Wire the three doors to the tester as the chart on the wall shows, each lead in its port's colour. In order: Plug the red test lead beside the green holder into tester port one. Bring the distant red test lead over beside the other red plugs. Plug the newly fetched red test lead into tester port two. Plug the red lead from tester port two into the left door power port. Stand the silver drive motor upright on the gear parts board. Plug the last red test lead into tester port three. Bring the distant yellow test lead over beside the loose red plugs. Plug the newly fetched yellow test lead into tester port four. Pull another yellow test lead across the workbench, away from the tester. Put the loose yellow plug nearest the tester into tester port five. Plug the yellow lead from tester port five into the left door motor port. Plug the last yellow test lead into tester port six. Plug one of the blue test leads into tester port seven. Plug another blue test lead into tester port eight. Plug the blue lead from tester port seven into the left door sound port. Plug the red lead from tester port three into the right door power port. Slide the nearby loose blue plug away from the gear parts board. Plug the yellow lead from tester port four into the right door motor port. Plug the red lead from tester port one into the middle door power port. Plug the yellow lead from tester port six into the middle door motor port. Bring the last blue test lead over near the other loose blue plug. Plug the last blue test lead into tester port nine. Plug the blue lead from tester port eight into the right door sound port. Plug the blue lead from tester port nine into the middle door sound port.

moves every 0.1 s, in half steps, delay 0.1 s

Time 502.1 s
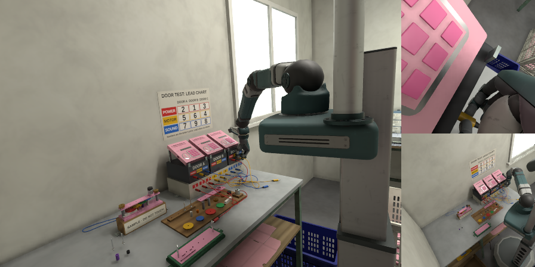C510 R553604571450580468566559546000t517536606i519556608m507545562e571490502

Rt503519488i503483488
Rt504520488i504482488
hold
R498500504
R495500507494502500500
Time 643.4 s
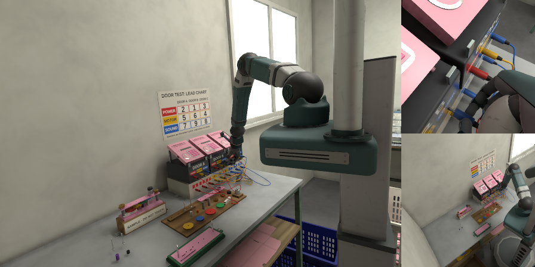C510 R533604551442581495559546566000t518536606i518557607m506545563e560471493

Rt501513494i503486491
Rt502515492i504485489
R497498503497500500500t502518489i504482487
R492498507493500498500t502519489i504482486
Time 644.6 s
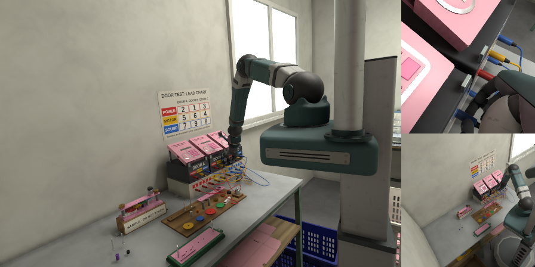C510 R530604553442581494559547565000t516537605i519558607m506545563e559473493

hold
R492500509t503514492i503486491
R495500507501500502500t501505498i501495498
R498500504t500499500i500501500
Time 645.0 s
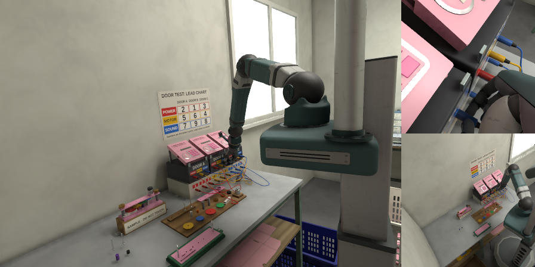C510 R530604553441581495559547566000t515537605i518557607m506545563e559473493

R498500501t500496502i499503500
Rt500495502i499505500
R500502500500500500500t501493501i499507500m500499505
Rt502494501m500498507
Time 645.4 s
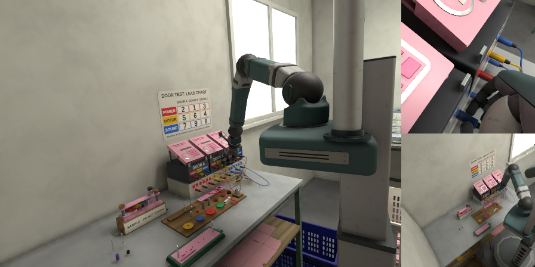C510 R530605554441581496559546566007t515531607i518563608m506545564e559473493

R500500500t502497500i500502500m500498507
R500498500m500500506
R502490499m500500505
R507478496500502500500
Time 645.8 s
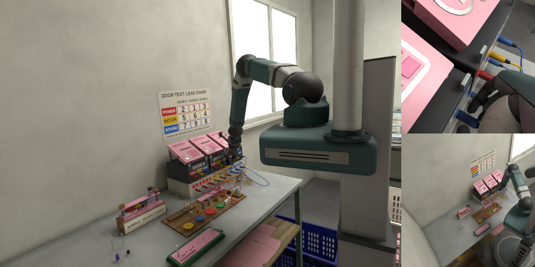C510 R530604554441581496559546566011t517528607i518565608m506543572e559472493

R512470492
R515464490500502500500
R523460480500502500500
R529456469500502500500
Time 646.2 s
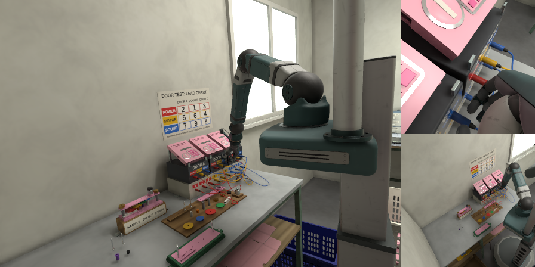C510 R534597551441581497560546565011t517528607i518565608m506543574e561465490

R530454458499500498500
R526450451497496497500
R525442441499492496500
R526434432498490494500
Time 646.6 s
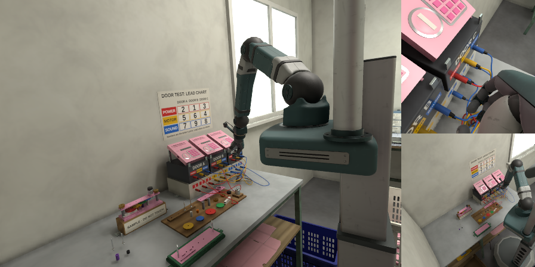C510 R540586541443582496560545566011t517528607i518565608m506543574e565452483

R526430427498490494500
R526430427498488494500
R525434428498488494500
R523438432496490493500
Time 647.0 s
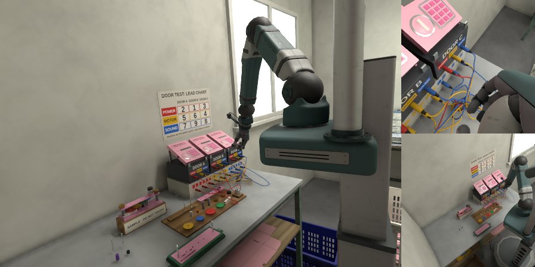C510 R545573528446584492557543570011t517528607i518565608m506543574e570437469

R518450447496492495500
R512466465497494497500
R504484483
hold
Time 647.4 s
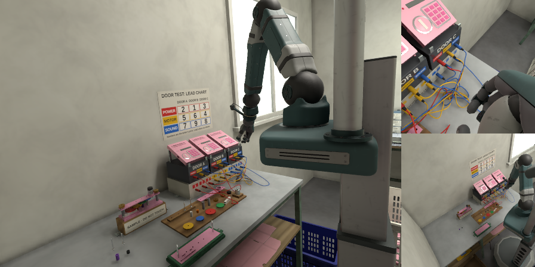C510 R549564518449585488554543572011t517528607i518565608m506543574e572430460

hold
hold
hold
hold
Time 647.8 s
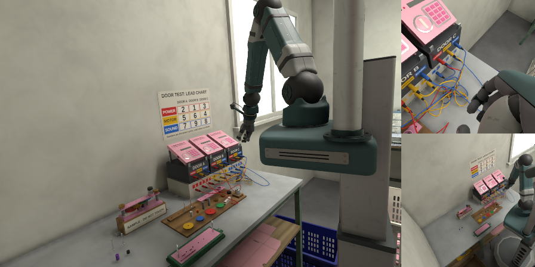C510 R549564518449585488554543572011t517528607i518565608m506543574e572430460

hold
hold
hold
hold
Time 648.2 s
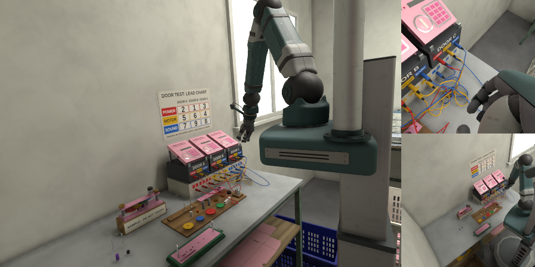C510 R549564518449585488554543572011t517528607i518565608m506543574e572430460

hold
hold
hold
hold
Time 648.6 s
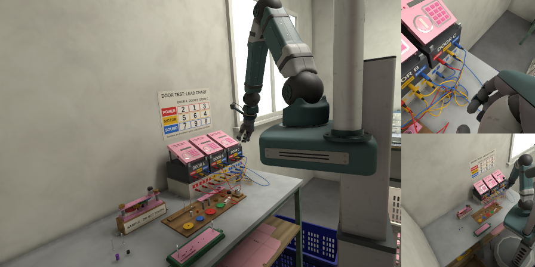C510 R549564518449585488554543572011t517528607i518565608m506543574e572430460

done
